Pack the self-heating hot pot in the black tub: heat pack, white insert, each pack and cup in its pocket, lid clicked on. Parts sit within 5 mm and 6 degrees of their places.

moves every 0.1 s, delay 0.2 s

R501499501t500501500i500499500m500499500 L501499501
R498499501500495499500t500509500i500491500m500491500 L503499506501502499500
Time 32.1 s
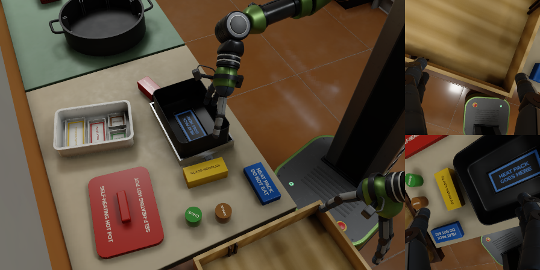C552 R512704426477594476493523597126t500425646i512574647m488574647e599645499 L585704341470592477437499577126t500575645i512426647m488426647e667644407

R493498501501486497500t500512500i500488500m500488500 L507498516502506497500
R485495501503473495500t500511500i500489500m500489500 L512495529505512493500
R479490501506461493500t500510499i500490499m500490499 L516492541508519488500
R477486501508451492500t500510500i500490500m500490500 L518490547509523484500
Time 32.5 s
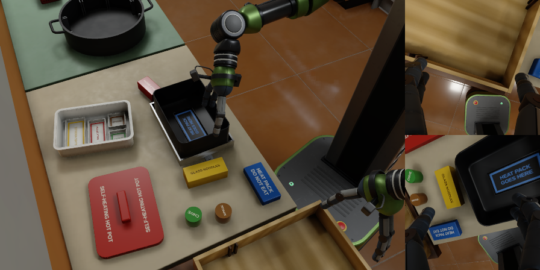C552 R511704426481595475485522596112t500435646i512564647m488564647e597645498 L586704344471593479440499580126t500575645i512426647m488426647e668644408

R477483501510446492500t500503500i500498500m500498500 L519491550509525482500
R479480501511446497500t500502500i500498500m500498500 L518495545507522484500
R482478501511448504500t500502500i500499500m500499500 L515498535505517488500
R485478501510453516500t500507500i500494500m500494500 L511500523503511492500
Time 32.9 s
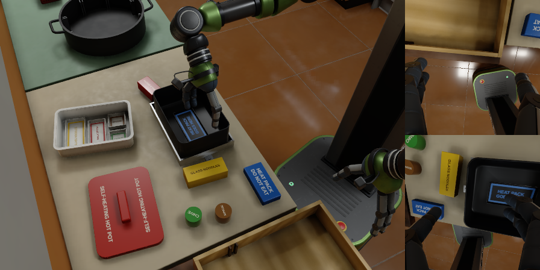C552 R504701427502598479437517576096t500443646i512556647m488556647e574639488 L593701360484599494462500593126t500575645i512426647m488426647e668644409

R488479501508458529500t500501500i500499500m500499500 L507500512
R491482502506460536500t500505500i500496500m500496500
R493484502507459538500t500499500i500500499m500500499
R492485501510456535500
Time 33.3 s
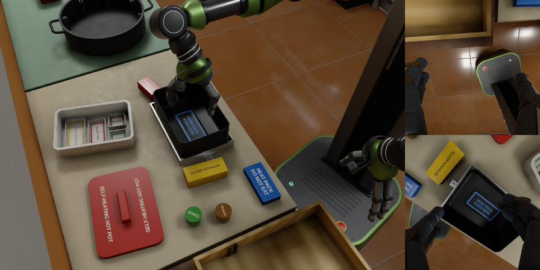C552 R498694427489599489406493532089t500447646i512553647m488553647e562632480 L596701367493600498474500597126t500575645i512426647m488426647e668645410

R491487501514453531500i500501500m500501500
R490489501518451525500
R490489501523451520500
R490489501527451515500
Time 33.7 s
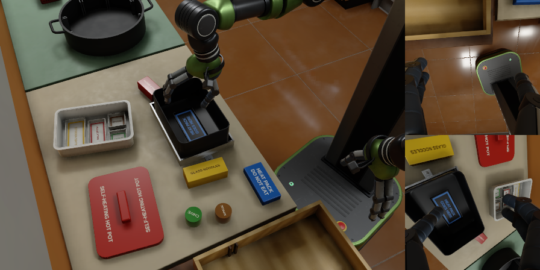C552 R494689428457589486413455479089t500447646i512552646m488552646e573637481 L596701367493600498474500597126t500575645i512426647m488426647e668645410

R490489500531452510500
R487489500535454504500
R483490500538457498500
R480494500535461496500
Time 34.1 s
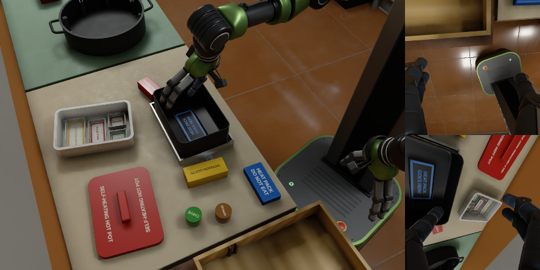C552 R490686428451586487449459424089t500446646i512553647m488553647e575637478 L596701367493600498474500597126t500575645i512426647m488426647e668645410

R479501501528464496500
R483505503518470498500
R489506503509478500500
R495505503503486501500 L501499502
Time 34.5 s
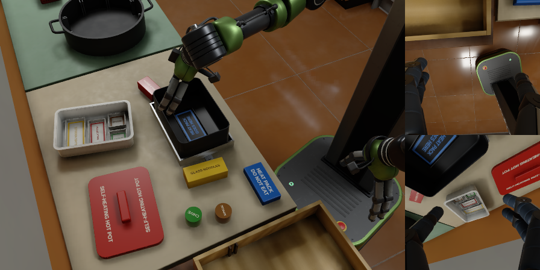C552 R483685428458591499490495401089t500446646i512553647m488553647e569632470 L596702367493600498474500597126t500575645i512426647m488426647e668645410

hold
hold
hold
hold
